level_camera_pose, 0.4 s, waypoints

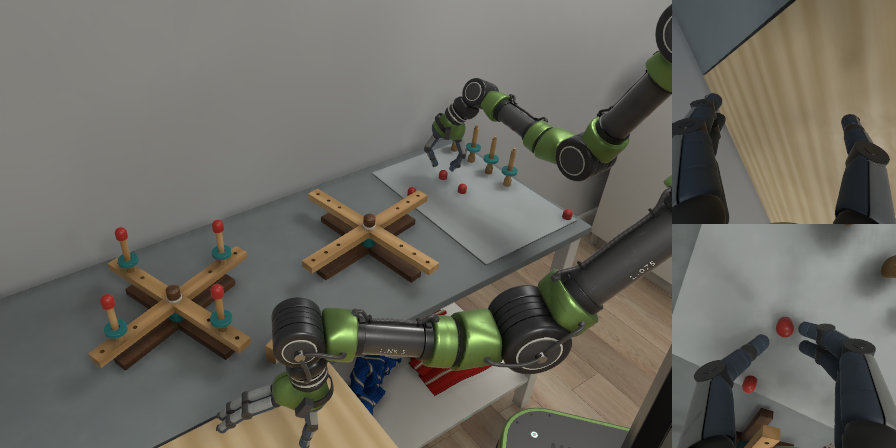R 315 976 1531, 0 100 0, 97 0 -23, 32, tips 0 -25 146, 12 24 147, -12 24 147. L -108 897 602, -53 85 -6, 84 53 9, 126, tips 0 75 145, 12 -74 147, -12 -74 147. Base. Camera 1033, 0 62 79, 100 -1 0
R579744633500600500597500477032t500500500i500500500m500500500 L473724400447585494584553509126t500500500i500500500m500500500 B500500500

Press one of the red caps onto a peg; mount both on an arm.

R579746633500600500597500477033t500499500
